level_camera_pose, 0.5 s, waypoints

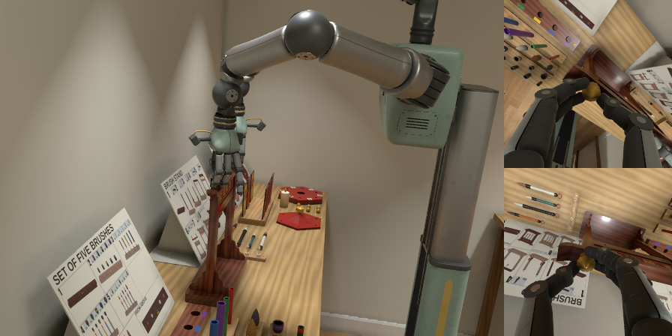R -29 390 1558, 1 100 0, 19 0 -98, 17, tips 0 -20 144, 23 4 146, 0 15 147, -23 77 145. L -52 389 1323, -1 100 0, -44 0 90, 14, tips 0 21 144, 23 -7 146, 0 -11 146, -23 -77 145. Base. Camera 743, 2 25 97, 100 -9 0
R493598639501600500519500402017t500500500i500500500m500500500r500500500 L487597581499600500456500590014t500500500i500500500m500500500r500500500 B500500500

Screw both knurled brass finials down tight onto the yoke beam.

R493597639501600500518500402031t500491500i500512500m500509499r500508496 L487597581500600500457500590031t500510500i500489500m500488500r500490495
